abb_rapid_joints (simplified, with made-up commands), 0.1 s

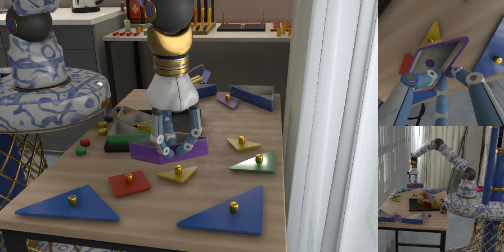R joints 25 48 -16 76 15 63 14, 514 -301 98, -4 7 -100, 53 -84 -8, 5, tips 0 -6 146, 10 7 147, -10 7 147. Torso joints 487. Base. Camera 679 -902 409, -20 90 -40, 98 20 -3
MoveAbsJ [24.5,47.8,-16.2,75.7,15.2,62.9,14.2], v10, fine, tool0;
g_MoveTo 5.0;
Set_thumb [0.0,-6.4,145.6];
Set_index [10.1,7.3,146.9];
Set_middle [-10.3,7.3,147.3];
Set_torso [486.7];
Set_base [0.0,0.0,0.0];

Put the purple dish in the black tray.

MoveAbsJ [19.7,41.5,-17.3,87.6,16.4,57.8,21.1], v500, fine, tool0;
g_MoveTo 0.0;
Set_thumb [0.0,9.8,135.3];
Set_index [0.1,-5.0,139.0];
Set_middle [0.0,-5.0,139.3];
Set_base [-0.1,-0.1,0.0];
